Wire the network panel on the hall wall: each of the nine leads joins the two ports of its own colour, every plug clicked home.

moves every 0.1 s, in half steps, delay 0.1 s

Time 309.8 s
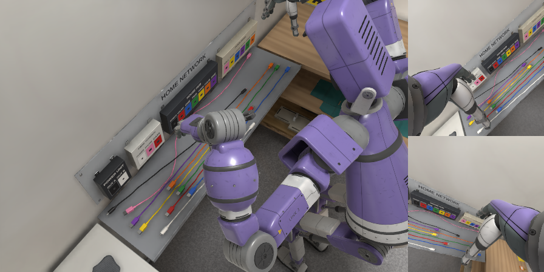C555 R548652459500600500433500574096t515488623i521606624m504606625r487607622e617638483 L488684374500600500567500426096t515512623i521394624m504394625r487393622e516687304

hold
Lm500502500
Li498500500m500519499r500511501
Li496500500m500544485r500542494
Li495500500m502554462r502563467
Lm502540457r503550448
Li498500500m502516470r502522457
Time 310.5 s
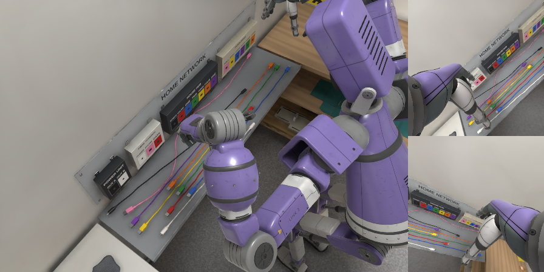C555 R548652459500600500433500574096t515488623i521606624m504606625r487607622e617638483 L488684374500600500567500426076t515512623i517395624m505448598r488451601e516687304

Lr501502478
Lm500501494r500500492
Lm500500496r500499496
Rm500498500 Lm500500497r500500498
Ri498500500m500481499r500489501
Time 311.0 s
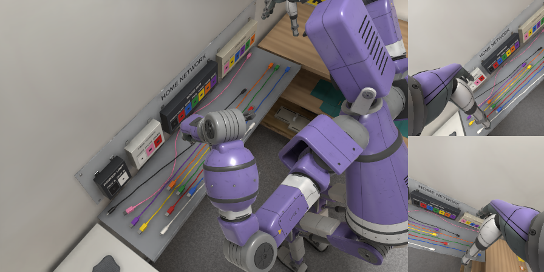C555 R548652459500600500433500574096t515488623i521606624m504606625r487607622e617638483 L488684374500600500567500426072t515512623i515394624m506456575r490460566e516687304

Ri496500500m500456485r500458494
Ri495500500m502446462r502437467
Rm502460457r503451448
Ri498500500m502483470r502479458
Rr501497480
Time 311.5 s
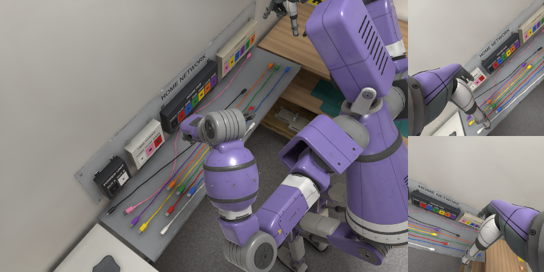C555 R548652459500600500433500574072t515488623i516604624m506545585r490540580e617638483 L488684374500600500567500426072t515512623i515394624m506456575r490460566e516687304

Rm500499494r500499493
Rm500500495r500500495
R500494500e489504504 L500494500
R502478499e474504507 L502480499e488496511
R501462497e477488504 L502462499e478488519
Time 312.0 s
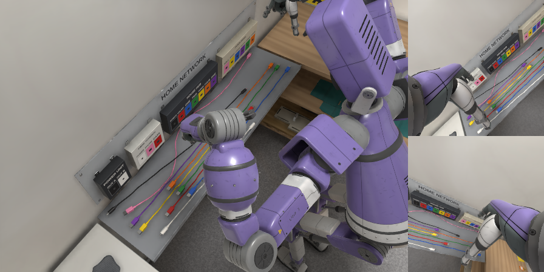C555 R548651459500600500433500574072t515488623i515606624m506543574r490540566e617638483 L488683374500600500567500426072t515512623i515394624m506456575r490460566e516687304

R501450497501500502500e491466496 L500448500501500502500e479474520
R502448499e500456491 L500446500e485462515
R500452500500500500500e501460493 L502452499e490462510
R498466501e499466498 L498464501e494468506
R497484504499500498500e500478504 L496484502499500498500e497482504
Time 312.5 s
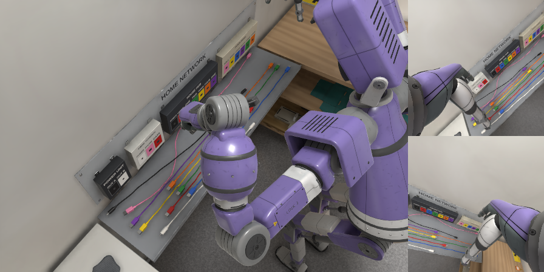C555 R548638459499600500433499574072t515488623i515606624m506543574r490540566e614631482 L488670374499600501567501426072t515512623i515394624m506456575r490460566e512680309

R497498504 Le497498504
hold
hold
hold
R500500500
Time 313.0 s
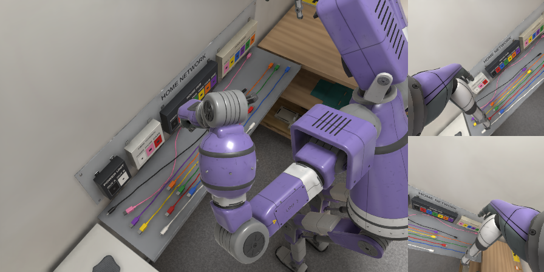C555 R548637459500600500433500574072t515488623i515606624m506543574r490540566e614628482 L488669374500600500567500426072t515512623i515394624m506456575r490460566e511678309

hold
R497504504500498500500
R494508510
R489516517500496500500e494520515
R486522524499494503500e491532521
R482528530499492503500e491540525
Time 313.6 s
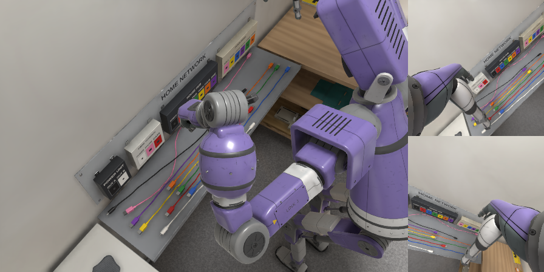C555 R546639461500600500432500573072t515488623i515606624m506543574r490540566e613630484 L488669374500600500567500426072t515512623i515394624m506456575r490460566e511678309

R482536537499492503500e492548527
R479542541500492504500e491558530
R476550547500492504500e492568532
R477554554500492504500e497572531
R480564559502492504500e496582530
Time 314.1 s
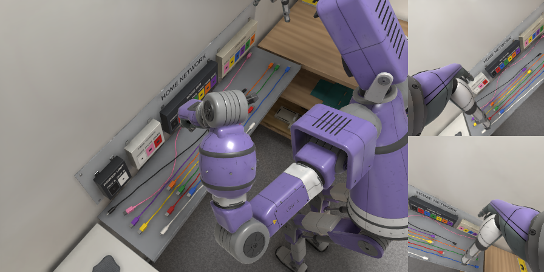C555 R541649471497600499426498568072t515488623i515606624m506543574r490540566e611644491 L488669374500600500567500426072t515512623i515394624m506456575r490460566e511678309

R482570562503494505500e500592530
R486578565505496504500e505600525
R491588571505498504500e512606521
R498592572506498503500e520608516
R506596574508500502500e525610509
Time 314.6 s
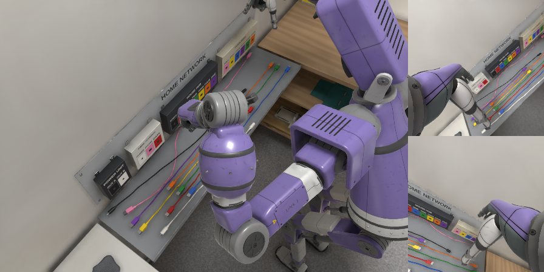C555 R536669488493600501423494564072t515488623i515606624m506543574r490540566e612669498 L488669374500600500567500426072t515512623i515394624m506456575r490460566e511678309

R517604573511504499500e530612502
R527608574512506498500e537612493
R539612575515506494500e548610487
R550612571516508491500e553602480
R561612565518510488500e556596474
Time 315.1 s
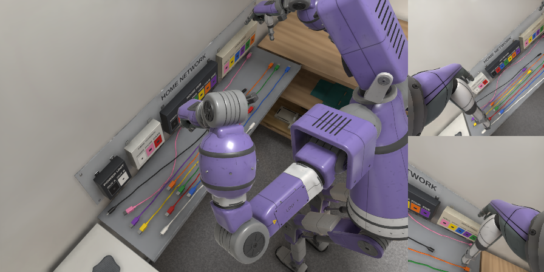C555 R542696508494599511425488565072t515488623i515606624m506543574r490540566e621698498 L488669374500600500567500426072t515512623i515394624m506456575r490460566e511678309

R571608559519512485500e561590469
R581600551519510480500e562580464
R590596547520510478500e566572459
R593590540521510475500e568562458
R599582535521510472500e567554456
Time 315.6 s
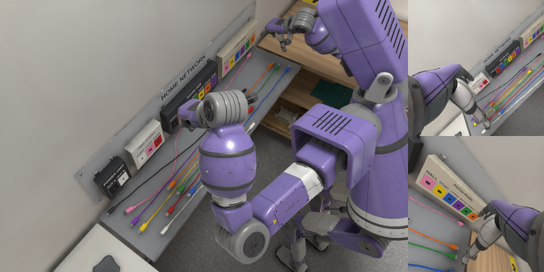C555 R562723524510596527429488569072t515488623i515606624m506543574r490540566e637721489 L488669374500600500567500426072t515512623i515394624m506456575r490460566e511678309

R600570527520508471500e565546457
R597558522519506472500e564536458
R591548516519506472500e558528459
R586538512517506472500e554522461
R579532507515504473500e548516467
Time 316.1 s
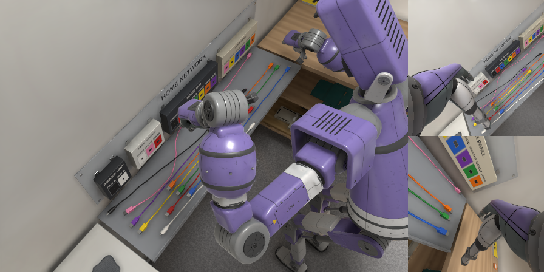C555 R588740532535584542431492572072t515488623i515606624m506543574r490540566e654732478 L488669374500600500567500426072t515512623i515394624m506456575r490460566e511678309

R568524504512504475500e541512471
R558516502511502478500e534508475
R549512503508502482500e530504479
R537508500506502485500e521504484
R525504500506502490500e514502488
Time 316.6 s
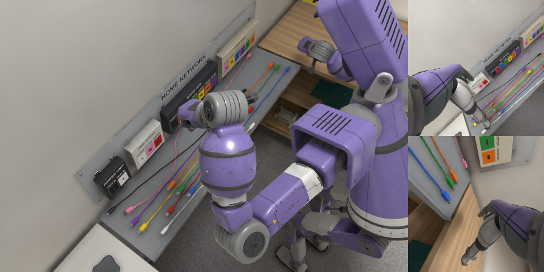C555 R607746533552570550432498573072t515488623i515606624m506543574r490540566e665735471 L488669374500600500567500426072t515512623i515394624m506456575r490460566e511678309

R516502500503500494500e510500492
hold
hold
hold
hold
L496506497498500501500
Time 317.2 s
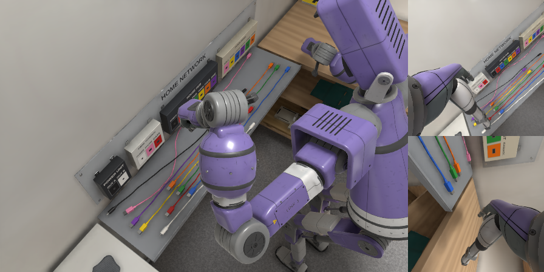C555 R611746533556566551432500573072t515488623i515606624m506543574r490540566e668735469 L488669374500600500567500426072t515512623i515394624m506456575r490460566e511678309

L487518493497502504500
L478532489496502505500
L473544485493504508500
L467560482490506510500e511554496
L463572479486508512500e513566499
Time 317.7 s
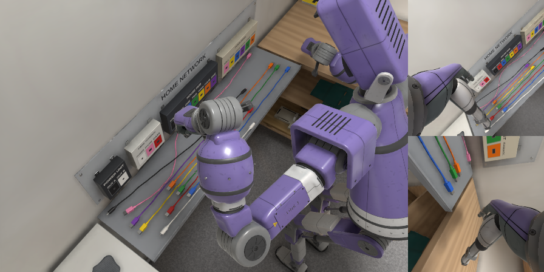C555 R611746533555566551432500574072t515488623i515606624m506543574r490540566e668735469 L484675372497600497566500425072t515512623i515394624m506456575r490460566e512683308

L461586478484510513500e519576501
L463598479481512515500e525582504
L470608482479516516500e531592510
R500500500 L476616490476522518500e537598518
L484622500473524517500e543602529
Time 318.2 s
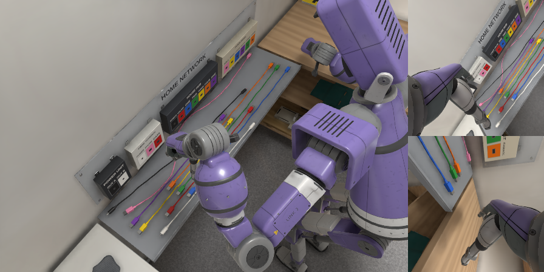C555 R611746533555566551432500573072t515488623i515606624m506543574r490540566e668735469 L474699366483597483558496419072t515512623i515394624m506456575r490460566e518703309

L487624509473518517500e546600538
L486618517475508513500e546590543
L485610522479496512500e541578546
L487594526482486512500e537564546
L491586530484482516500e535558547
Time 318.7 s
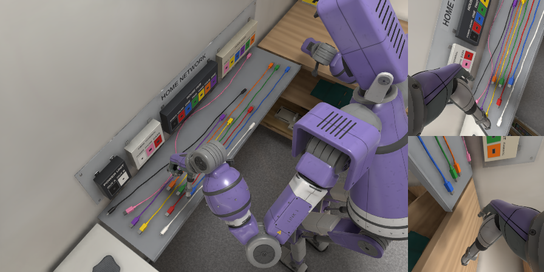C555 R611746533555566551432500574072t515488623i515606624m506543574r490540566e668735469 L469730368469588465550484415072t515512623i515394624m506456575r490460566e529727319

L499576535483484519500e536552549
L504566541483486519500e536548549
L510552547484490520500e535542551
L515542553486492524500e537538550
L519528556488494525500e536534549
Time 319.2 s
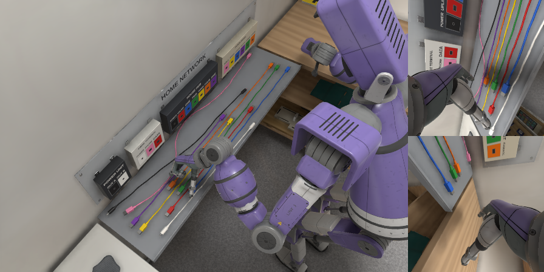C555 R611746533555566551432500574072t515488623i515606624m506543574r490540566e668735469 L469748377462576447563480425072t515512623i515394624m506456575r490460566e539741332

L524518560491498525500e535530547
L526506559491500525500e531524544
L529498557493500524500e530520543
L528490555495502523500e528516539
L529486553496504523500e526514536
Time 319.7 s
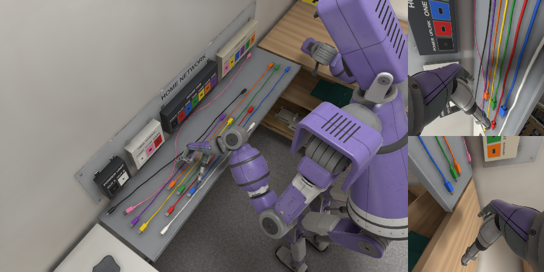C555 R611746533556566551432500574072t515488623i515606624m506543574r490540566e668735469 L474752393448561440569489428072t515512623i515394624m506456575r490460566e547748345

L525484546497504520500e521512530
L523484538499502514500e516508525
L519486531500502512500e513506520
L514488522499502510500e509504513
L508494511499502507500
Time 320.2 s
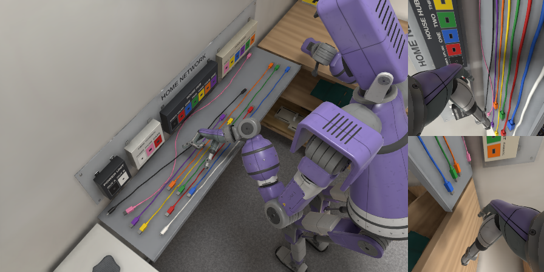C555 R611746533555566551432500574072t515488623i515606624m506543574r490540566e668735469 L481747404437551441568498427072t515512623i515394624m506456575r490460566e552751353

hold
L500500500
hold
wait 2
B500503502
B499509507
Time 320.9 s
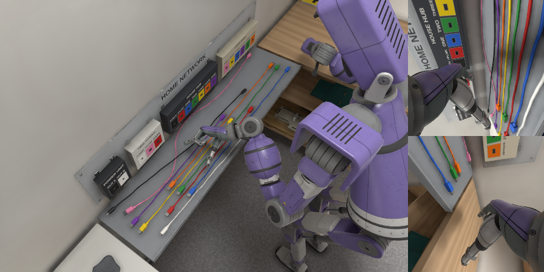C555 R611746533555566551432500574072t515488623i515606624m506543574r490540566e668735469 L482746406435548441567500426072t515512623i515394624m506456575r490460566e553751353

B498515513
B497522518
B497527522
B496531526
B496533529
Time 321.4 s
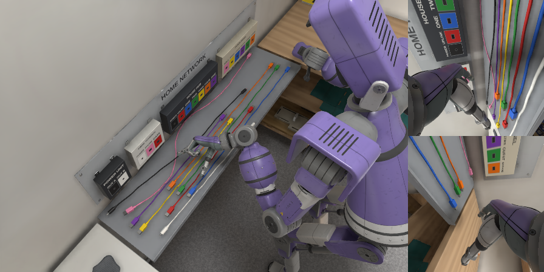C555 R597746526553566554429500570072t515488623i515606624m506543574r490540566e658735465 L475746392438548438571500429072t515512623i515394624m506456575r490460566e549751343

B496535530
B496536530
B496534528
B496532527
B496527523
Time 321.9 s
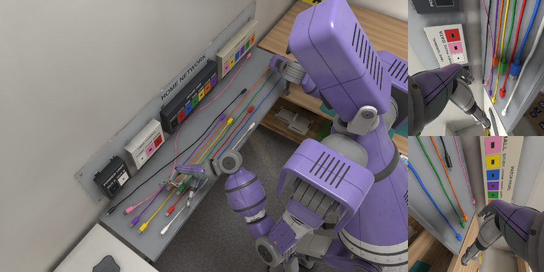C555 R570746509547566559422500562072t515488623i515606624m506543574r490540566e637735454 L463746362445548432578500437072t515512623i515394624m506456575r490460566e542751322

B497522519
B498517514
B499511509
hold
hold
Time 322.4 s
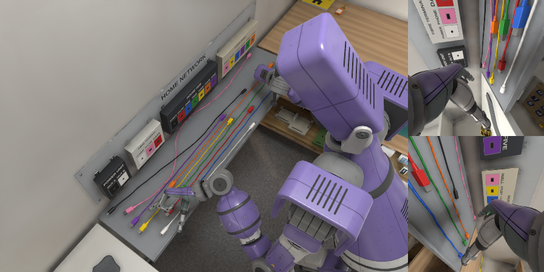C555 R555746497543566562418500557072t515488623i515606624m506543574r490540566e625735447 L457746344450549428582500443072t515512623i515394624m506456575r490460566e538751309

hold
hold
hold
hold
hold
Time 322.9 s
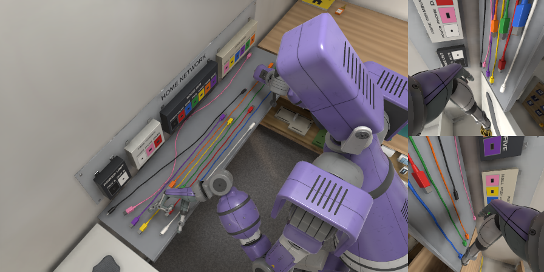C555 R555746497543566562418500557072t515488623i515606624m506543574r490540566e625735447 L457746344450548428582500443072t515512623i515394624m506456575r490460566e538751309

hold
E490503
E467509
E440516
E427520
E436517
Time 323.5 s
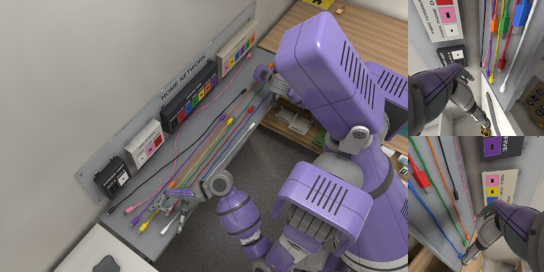C555 R555746497543566562418500557072t515488623i515606624m506543574r490540566e625735447 L457746344450548428582500443072t515512623i515394624m506456575r490460566e538751309

hold
hold
hold
hold
hold
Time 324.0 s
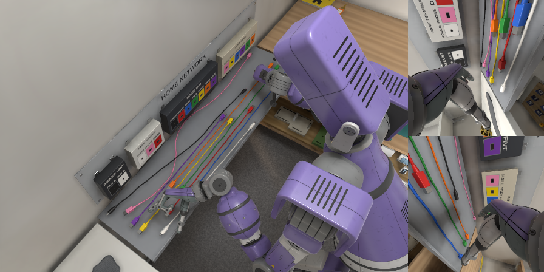C555 R555746497543566562418500557072t515488623i515606624m506543574r490540566e625735447 L457746344450548428582500443072t515512623i515394624m506456575r490460566e538751309

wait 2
R500494500t500505501i500496501 L500494500t500495501i500504501
R499486498t500510502i500490502 L500488500t500490502i500510502
R498480497t500512501i500489501 L500484500t500488501i500511501
R494480492t500513500i500487500 L500482500502500499500t500487500i500513500
R490482485t500510500i500489500 L501478502503500498500t500490500i500511500
